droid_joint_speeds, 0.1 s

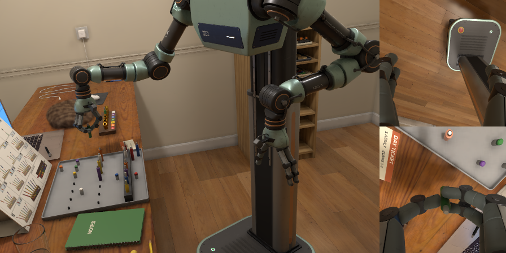R joints 16 28 82 28 -96 -18, 502 -422 861, 5 1 -100, 97 24 5, 0, tips 0 -10 129, 12 7 131, -12 7 130. L joints -57 14 141 8 -83 101, 131 260 840, 0 0 -100, 0 -100 0, 126, tips 0 75 145, 12 -74 147, -12 -74 147. Torso joints 788. Base. Camera 817 960 1429, -45 -80 -40, -84 53 -9

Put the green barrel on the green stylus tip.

[-0.39, 0.68, 0.10, 0.69, 0.26, -0.09, 1.00, 0.000, 0.000, 0.000, 0.000, 0.000, 0.000, 0.000, 0.000, 0.000, 0.00, 0.00, 0.00, 0.00, 0.00, 0.00, 0.00, 0.000, 0.000, 0.000, 0.000, 0.000, 0.000, 0.000, 0.000, 0.000, 0.000, 0.000, 0.000, 0.00]
